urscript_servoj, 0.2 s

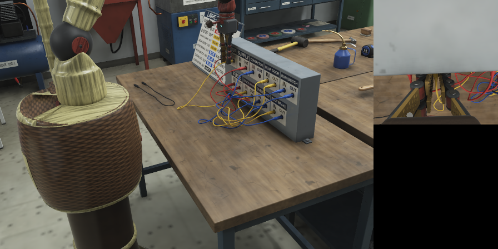R joints -18 34 24 71 0 52 19, 686 218 188, 0 -1 -100, -1 -100 1, 10. Torso joints 353. Base. Camera -38 -1174 716, 30 83 -47, 92 -38 -7
servoj([-0.3211, 0.5901, 0.4194, 1.2307, -0.0046, 0.9005, 0.3325])
rq_move(235)
set_torso([0.353])
set_base([0.000, 0.000, 0.0000])

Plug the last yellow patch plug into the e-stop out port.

servoj([-0.3205, 0.5908, 0.4184, 1.2282, -0.0055, 0.8971, 0.3307])
rq_move(254)
set_base([0.000, 0.000, 0.0001])
